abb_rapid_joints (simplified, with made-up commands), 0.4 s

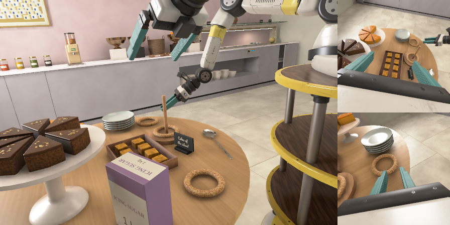R joints 28 69 8 94 131 34 -1, 765 -231 704, 76 31 -57, 38 -93 0, 36. L joints 20 21 -10 122 81 41 36, 616 249 998, 63 -45 -63, -65 -75 -12, 110. Camera 442 743 1021, 28 -91 -32, -96 -27 -7
T_ROB_R: MoveAbsJ [27.8,68.8,8.2,94.0,131.0,34.5,-0.8], v10, fine, tool0;
T_ROB_R: g_MoveTo 35.5;
T_ROB_L: MoveAbsJ [19.9,20.8,-10.0,121.6,81.5,41.3,36.3], v10, fine, tool0;
T_ROB_L: g_MoveTo 110.0;

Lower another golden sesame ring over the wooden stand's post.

T_ROB_R: MoveAbsJ [28.5,69.2,8.0,92.6,131.1,34.2,0.2], v50, fine, tool0;
